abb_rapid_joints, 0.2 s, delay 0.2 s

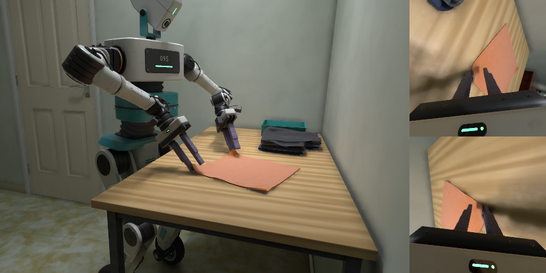R joints 86 43 -125 133 15 -69 13, 433 -138 813, 64 14 -76, -74 -15 -65, 35. L joints 26 53 -56 131 25 -62 130, 435 129 814, 57 -33 -75, 65 -37 66, 35. Torso joints 346. Base. Camera 997 -857 1120, -58 79 -22, 80 59 2
T_ROB_R: MoveAbsJ [85.7,43.5,-125.0,133.1,15.5,-68.8,13.3], vmax, fine, tool0;
T_ROB_R: g_MoveTo 34.8;
T_ROB_L: MoveAbsJ [25.6,53.2,-56.1,131.1,24.6,-61.5,130.3], vmax, fine, tool0;
T_ROB_L: g_MoveTo 34.8;
Set_torso [346.1];
Set_base [0.0,0.0,0.0];

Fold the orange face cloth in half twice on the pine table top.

T_ROB_R: MoveAbsJ [87.0,43.4,-124.2,132.6,17.6,-68.2,12.3], vmax, fine, tool0;
T_ROB_L: MoveAbsJ [27.2,51.9,-55.8,130.7,26.1,-63.4,129.6], vmax, fine, tool0;
